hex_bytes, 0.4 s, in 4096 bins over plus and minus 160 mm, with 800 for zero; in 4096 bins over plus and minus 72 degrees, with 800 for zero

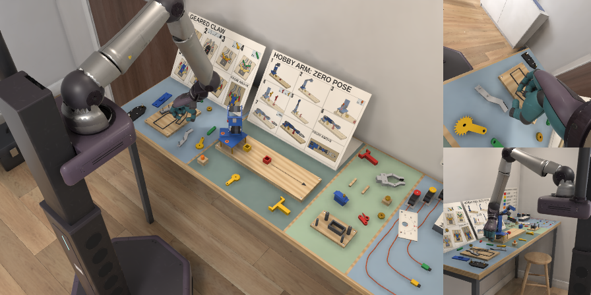R -181 1188 1309, 1 100 0, -94 1 33, 10, tips 17 29 106, 18 65 108, 7 44 74, -10 40 66, -21 39 60. Base. Camera 1248, -2 72 70, 100 3 0

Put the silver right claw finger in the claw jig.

85A7C49377F67FF79CE46800800800800800800800800800800800800800800800800800800
